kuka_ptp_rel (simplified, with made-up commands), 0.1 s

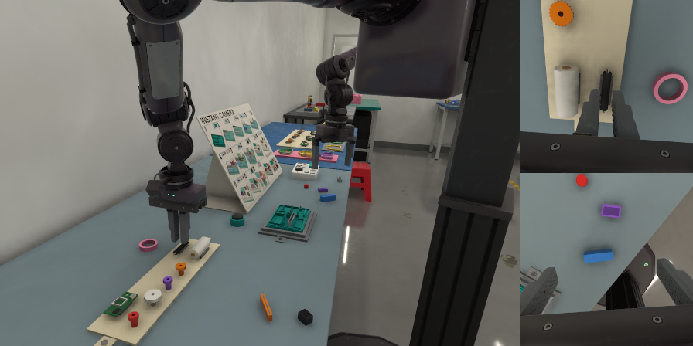R joints 83 50 -116 132 -69 -24 19, 279 -173 116, 0 0 -100, -51 -86 0, 110. L joints 81 64 -121 101 -52 -11 54, 389 340 38, 0 0 -100, 94 34 0, 13. Torso joints 780. Base. Camera -124 741 391, 57 -76 -31, -80 -61 3

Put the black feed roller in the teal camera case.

L: PTP_REL {A1 -0.67, A2 -0.43, A3 -0.06, A4 -0.48, A5 0.66, A6 -0.15, A7 -0.05}
